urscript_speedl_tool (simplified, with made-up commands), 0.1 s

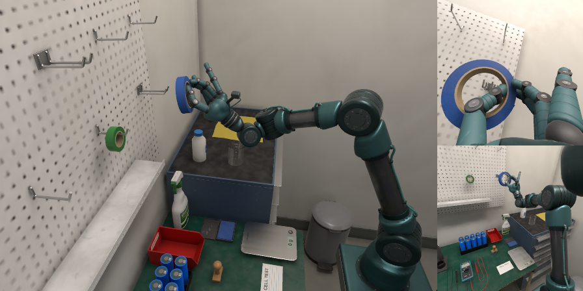R -89 372 907, -76 -63 14, 37 -24 90, 6, tips 0 -13 143, 35 88 141, 12 9 144, -12 12 146, -35 78 145. Camera 1779, 0 55 84, 100 0 0

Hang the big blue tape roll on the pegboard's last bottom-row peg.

speedl(in_tool([-0.044, -0.010, 0.044, -0.22, 0.17, -0.13]), a=5)
rq_move(255)
set_thumb([0.000, 0.000, 0.000])
set_index([0.000, 0.000, 0.000])
set_middle([0.000, 0.000, 0.000])
set_ring([0.000, 0.000, 0.000])
set_little([0.000, 0.000, 0.000])
